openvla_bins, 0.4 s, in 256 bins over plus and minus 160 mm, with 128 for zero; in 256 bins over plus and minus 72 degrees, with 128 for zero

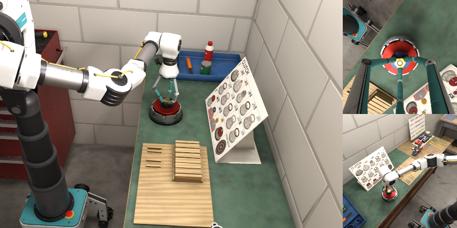R -22 -63 1461, -7 76 65, 98 -8 20, 24, tips 0 -18 198, 16 9 199, -16 10 199. Base. Camera 977, 7 -76 -64

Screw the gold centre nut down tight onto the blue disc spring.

128 128 128 122 189 178 13 128 128 128 127 128 127 129 127 127 128 128 128
